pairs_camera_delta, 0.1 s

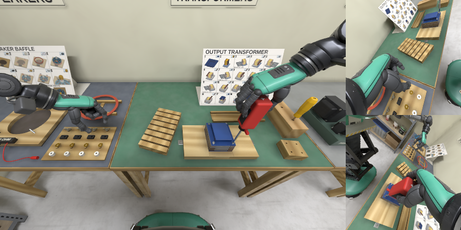R 234 -10 373, 0 69 72, -100 0 0, 36, tips 16 22 124, 22 73 126, 4 73 125, -13 66 122, -28 67 109. L -265 34 447, 12 76 64, -70 52 -49, 26, tips 15 -18 125, 15 -75 126, 6 -43 74, -10 -40 66, -22 -39 60. Base. Head 0 42. Camera 516, 0 -68 -73

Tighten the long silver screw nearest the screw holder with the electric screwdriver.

R: position x=+0 y=+3 z=+3 rotation rx=-0.2 ry=+0.0 rz=+0.0 grip=-15 thumb thumb_x=+3 thumb_y=+32 thumb_z=-11 index index_x=-1 index_y=-20 index_z=-5 middle middle_x=+0 middle_y=-13 middle_z=-4 ring ring_x=+0 ring_y=+0 ring_z=+0 little little_x=+0 little_y=+0 little_z=+0 | L: position x=+0 y=+0 z=+0 grip=-1 thumb thumb_x=+0 thumb_y=+0 thumb_z=+0 index index_x=+0 index_y=+0 index_z=+0 middle middle_x=+0 middle_y=+0 middle_z=+0 little little_x=+0 little_y=+0 little_z=+0 | base forward=+0 left=+0 turn_left=+0.0
